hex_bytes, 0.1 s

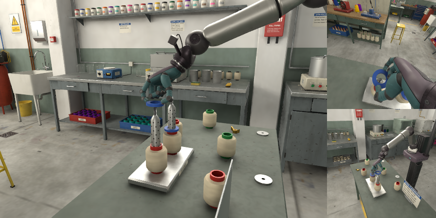R -31 187 715, -16 89 -43, -86 9 51, 32, tips 16 15 110, 15 78 110, 6 46 62, -10 42 56, -22 42 51. Base. Camera 456, 0 28 96, 100 1 0

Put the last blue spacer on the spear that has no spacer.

7CC80E8738097F87FDD48800800800800800800800800800800800800800800800800800800
